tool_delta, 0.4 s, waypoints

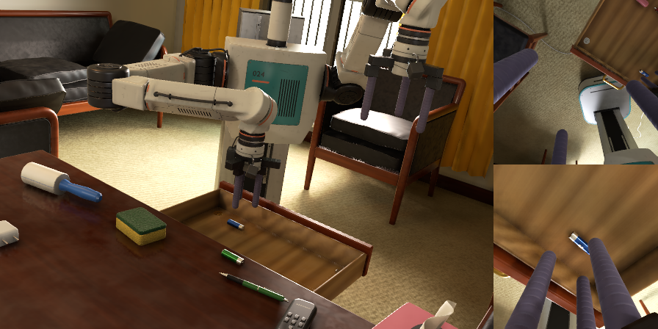R 62 567 1221, 0 100 -1, -62 0 -78, 46. L 347 268 1075, 0 100 0, -99 0 -12, 116. Camera 1333, 4 36 93, 99 -12 0

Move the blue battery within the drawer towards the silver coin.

R488508546 L500500500500500500500
